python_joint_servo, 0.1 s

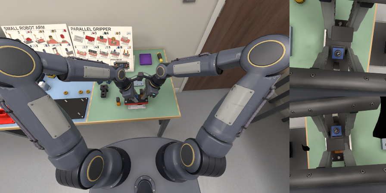R joints 9 35 30 113 -16 35 -60, 406 -21 92, 0 47 -88, 100 0 0, 21. L joints -8 34 13 112 -13 35 -60, 406 23 77, 0 -34 -94, -100 0 0, 40. Torso joints 431. Base. Head -4 58. Camera 40 -5 671, 53 -4 -85, -7 -100 0
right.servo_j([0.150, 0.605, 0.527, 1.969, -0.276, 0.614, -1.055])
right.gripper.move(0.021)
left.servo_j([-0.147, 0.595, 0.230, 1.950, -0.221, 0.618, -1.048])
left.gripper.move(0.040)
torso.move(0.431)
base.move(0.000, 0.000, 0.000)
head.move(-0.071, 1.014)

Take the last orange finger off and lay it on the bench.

right.servo_j([0.151, 0.591, 0.536, 1.965, -0.267, 0.630, -1.055])
right.gripper.move(0.000)
left.servo_j([-0.148, 0.612, 0.221, 1.954, -0.229, 0.598, -1.046])
torso.move(0.430)
